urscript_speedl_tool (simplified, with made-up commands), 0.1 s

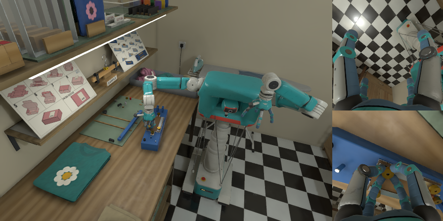R -83 864 1015, 0 100 1, 50 -1 87, 16, tips 0 -14 123, 15 0 123, 0 15 123, -14 0 123. L 503 609 807, 0 100 -1, -95 0 31, 126, tips 0 73 123, 73 0 123, 0 -73 123, -73 0 123. Base. Camera 1773, 2 58 81, 100 -4 0

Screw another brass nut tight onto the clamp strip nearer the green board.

right: speedl(in_tool([-0.003, -0.002, 0.001, -0.03, -0.01, 2.08]), a=5)
right: rq_move(252)
right: set_thumb([0.000, 0.000, 0.000])
right: set_index([0.000, 0.000, 0.000])
right: set_middle([0.000, 0.000, 0.000])
right: set_ring([0.000, 0.000, 0.000])
left: speedl(in_tool([0.000, 0.000, 0.000, 0.00, 0.00, 0.00]), a=5)
left: rq_move(0)
left: set_thumb([0.000, 0.000, 0.000])
left: set_index([0.000, 0.000, 0.000])
left: set_middle([0.000, 0.000, 0.000])
left: set_ring([0.000, 0.000, 0.000])
set_base([0.000, 0.000, 0.00])
